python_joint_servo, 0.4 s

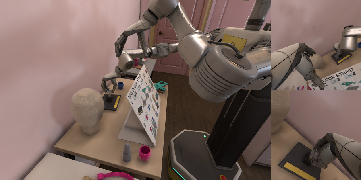R joints 71 16 -53 53 -143 64 -133, 792 41 97, 2 2 -100, 100 5 2, 27, tips 15 29 134, 25 73 135, 7 73 135, -11 68 131. L joints 73 59 -42 123 66 -101 70, 628 192 399, 0 0 -100, -100 0 0, 104, tips 9 10 133, 25 -112 135, 7 -113 135, -11 -113 131. Torso joints 657. Base. Camera 556 786 558, 7 -86 -50, -99 -11 5
right.servo_j([1.232, 0.284, -0.917, 0.922, -2.489, 1.122, -2.324])
right.gripper.move(0.027)
right.move_thumb(0.015, 0.029, 0.134)
right.move_index(0.025, 0.073, 0.135)
right.move_middle(0.007, 0.073, 0.135)
right.move_ring(-0.011, 0.068, 0.131)
left.servo_j([1.272, 1.029, -0.735, 2.147, 1.144, -1.756, 1.227])
left.gripper.move(0.104)
left.move_thumb(0.009, 0.010, 0.133)
left.move_index(0.025, -0.112, 0.135)
left.move_middle(0.007, -0.113, 0.135)
left.move_ring(-0.011, -0.113, 0.131)
torso.move(0.657)
base.move(0.000, 0.000, 0.000)

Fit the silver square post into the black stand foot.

right.servo_j([1.231, 0.284, -0.917, 0.921, -2.487, 1.123, -2.326])
right.gripper.move(0.104)
right.move_thumb(0.006, -0.017, 0.130)
right.move_index(0.028, 0.124, 0.124)
right.move_middle(0.007, 0.122, 0.126)
right.move_ring(-0.011, 0.109, 0.128)
